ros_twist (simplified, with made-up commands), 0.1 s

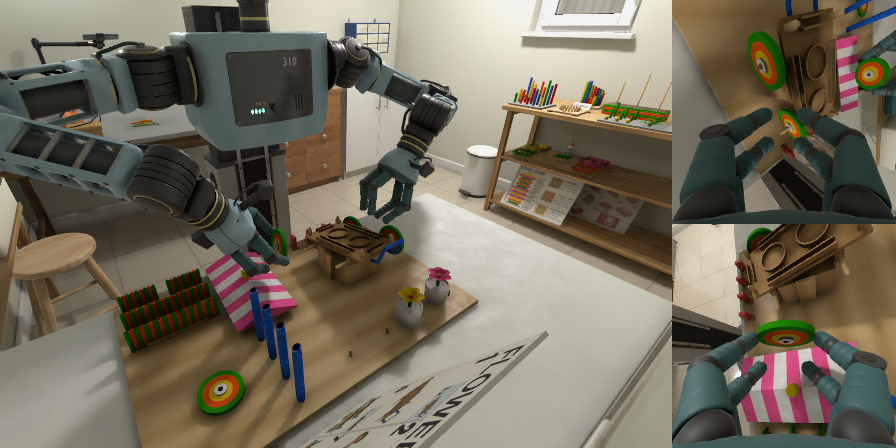R 364 -167 89, -13 60 -79, 94 -17 -28, 56, tips 18 -34 131, 19 38 131, -19 28 130, -19 -28 130. L 377 77 94, 0 -60 -80, -30 -76 58, 24, tips 19 20 131, 19 -20 131, -19 -20 131, -19 19 131. Base. Camera 829 -360 429, -69 51 -51, 59 80 0

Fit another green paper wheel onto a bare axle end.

right_twist: {linear: {x: -0.007, y: 0.077, z: -0.099}, angular: {x: 0.18, y: -0.63, z: 0.26}}
right_gripper: {position: 0.041}
right_thumb: {thumb_x: 0.000, thumb_y: 0.000, thumb_z: 0.000}
right_index: {index_x: 0.000, index_y: 0.000, index_z: 0.000}
right_middle: {middle_x: 0.000, middle_y: 0.000, middle_z: 0.000}
right_ring: {ring_x: 0.000, ring_y: 0.000, ring_z: 0.000}
left_twist: {linear: {x: 0.000, y: 0.000, z: 0.000}, angular: {x: 0.00, y: 0.00, z: 0.00}}
left_gripper: {position: 0.024}
left_thumb: {thumb_x: 0.000, thumb_y: 0.000, thumb_z: 0.000}
left_index: {index_x: 0.000, index_y: 0.000, index_z: 0.000}
left_middle: {middle_x: 0.000, middle_y: 0.000, middle_z: 0.000}
left_ring: {ring_x: 0.000, ring_y: 0.000, ring_z: 0.000}
cmd_vel: {linear: {x: 0.000, y: 0.000}, angular: {z: 0.00}}
